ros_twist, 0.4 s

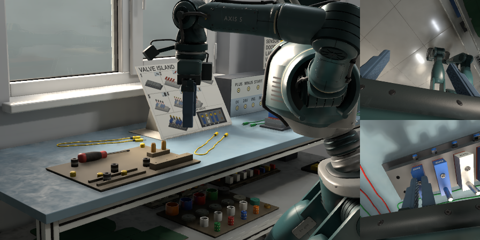R -48 -793 84, -1 0 -100, 70 72 -1, 8. L 348 370 259, 0 0 -100, 0 -100 0, 110. Base. Camera 287 1441 475, 7 -98 -21, -100 -8 1

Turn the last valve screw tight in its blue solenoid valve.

right_twist: {linear: {x: 0.001, y: 0.001, z: 0.000}, angular: {x: 0.00, y: 0.01, z: 0.78}}
right_gripper: {position: 0.023}
left_twist: {linear: {x: 0.000, y: 0.000, z: 0.000}, angular: {x: 0.00, y: 0.00, z: 0.00}}
left_gripper: {position: 0.110}
cmd_vel: {linear: {x: 0.000, y: 0.000}, angular: {z: 0.000}}
